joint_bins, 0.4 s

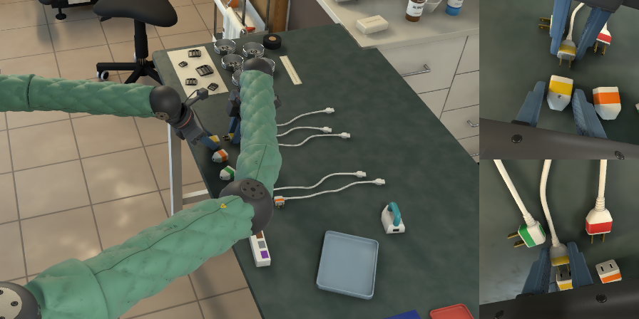R joints 78 14 -79 50 90 -94 -111, 991 -54 15, -22 15 -96, -56 -83 0, 23. L joints 70 29 -79 91 54 -57 -149, 933 -14 17, 51 -35 -79, -56 -83 0, 37. Torso joints 683. Camera -147 -793 1210, 61 39 -69, 57 -82 5

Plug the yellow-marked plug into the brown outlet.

128 128 128 128 128 128 128 0 129 129 128 130 128 127 129 98 128
